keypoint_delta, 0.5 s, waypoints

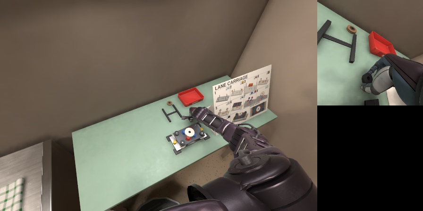R 199 741 491, 0 100 0, 8 0 100, 14, tips 13 20 105, 12 56 106, 6 36 62, -8 34 55, -18 33 50. Base. Camera 754, 0 78 62, 100 0 0

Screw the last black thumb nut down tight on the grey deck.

R500485500500500514499500486t501513497i502487497m500500495r500500496l501500496 B500500500
